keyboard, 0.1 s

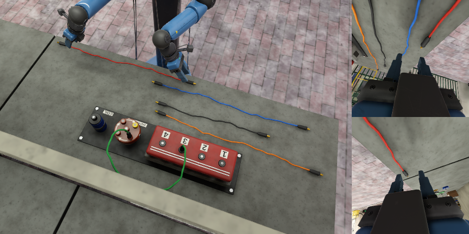R -500 894 812, -48 86 14, -46 -12 -88, 40. L 70 900 624, 49 85 -20, 20 12 97, 40. Base. Camera 1007, 3 91 41, 100 -3 0

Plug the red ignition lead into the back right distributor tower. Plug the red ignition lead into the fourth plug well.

R> a13 f9 w16 i2 q1 j2 L> a3 f9 w10 i1 e1 l3
